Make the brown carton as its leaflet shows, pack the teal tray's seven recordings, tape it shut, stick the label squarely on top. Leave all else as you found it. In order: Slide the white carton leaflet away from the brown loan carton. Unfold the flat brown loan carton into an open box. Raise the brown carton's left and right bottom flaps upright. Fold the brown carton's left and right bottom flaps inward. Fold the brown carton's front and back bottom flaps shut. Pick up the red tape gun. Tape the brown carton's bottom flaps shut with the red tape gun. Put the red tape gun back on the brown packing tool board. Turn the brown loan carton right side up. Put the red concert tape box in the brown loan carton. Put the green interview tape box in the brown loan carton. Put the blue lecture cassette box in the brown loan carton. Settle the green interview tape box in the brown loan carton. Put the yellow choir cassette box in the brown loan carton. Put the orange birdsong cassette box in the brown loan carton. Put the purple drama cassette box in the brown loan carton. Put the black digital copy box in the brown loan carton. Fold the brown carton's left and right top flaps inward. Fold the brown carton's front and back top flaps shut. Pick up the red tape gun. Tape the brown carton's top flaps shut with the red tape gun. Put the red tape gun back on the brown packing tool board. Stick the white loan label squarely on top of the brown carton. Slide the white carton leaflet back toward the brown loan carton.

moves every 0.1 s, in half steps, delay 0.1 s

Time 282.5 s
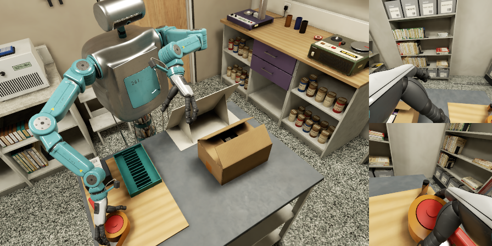C544 R415735347544590493467509406096t515475616i521619616m504619618e352651410 L485638403466581452418500558096t516512623i521396625m504394626e507617506

Ri500495503m500495503
Ri500495503m500495503
Rt500502501i500496503m500496503
Ri500501499m500495503
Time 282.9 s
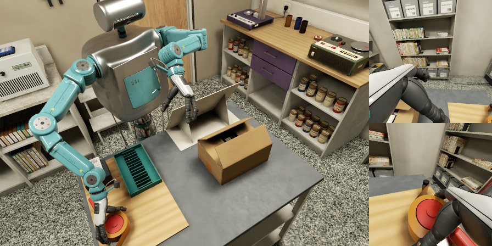C544 R415735347544590493467508406096t516480619i521614619m504613622e352651410 L485638403466581452418500558096t516512623i521396625m504394626e507617506

Rt500502502m500495503
R502502501t500502502i500501499m500495502
Rt500506503m500499500
Ri500501500
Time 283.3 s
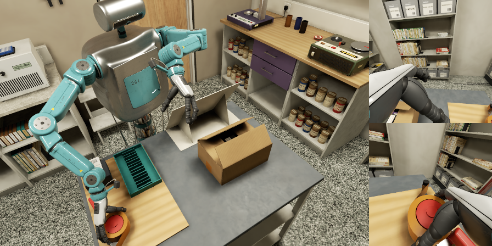C544 R415735347544590493467508406096t515482620i521614619m504609625e352651410 L485638403466581452418500558096t516512623i521396625m504394626e507617506

Rt500517504i500492502m500493501
Rt500531505i499482505m501485502
Rt501542503i499476506m501480502
Rm501479502
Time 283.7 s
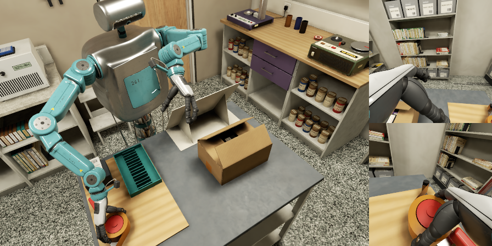C544 R415735347544590493467509406096t516491623i521609620m504608625e352651410 L485638403466581452418500558096t516512623i521396625m504394626e507617506

hold
Rt500534502
Rm500479501
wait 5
Rt499536502m501478502
hold
hold
R499460498 L499500498
